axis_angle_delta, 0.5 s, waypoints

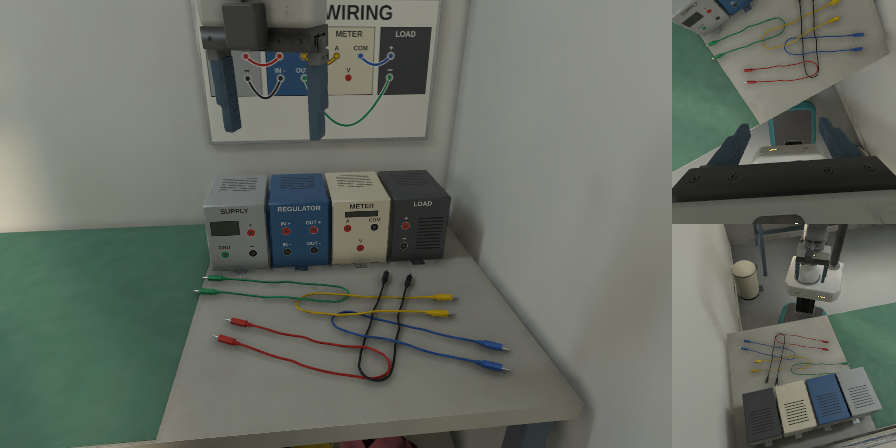R 445 43 379, 7 0 -100, 2 -100 0, 88. Base. Camera 54 -167 480, 84 30 -45, 34 -94 1

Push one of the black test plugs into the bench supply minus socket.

position: 11.7 -2.8 -5.7; rotation: 0.04 -0.97 0.22 11.0; gripper: 6.1
base: 0.0 0.0 0.0
